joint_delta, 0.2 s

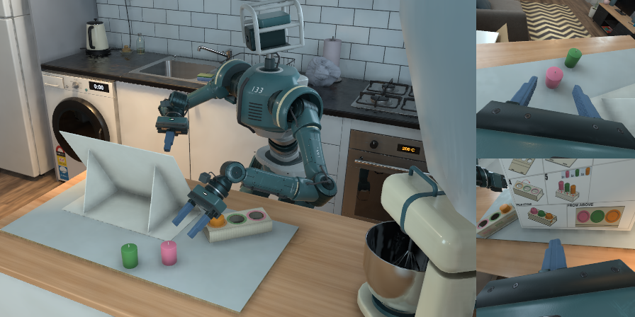R joints 53 35 -53 127 -131 68 27, 454 -7 148, 53 63 -57, 76 -64 -1, 0. L joints 27 53 -14 101 -144 62 26, 597 423 100, 81 10 -58, 11 -99 -1, 70. Torso joints 406. Base. Camera 1100 1521 869, -48 -77 -42, -85 52 1

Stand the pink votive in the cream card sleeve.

R500500500500500499500500 L502496499497494499503503 B500500500
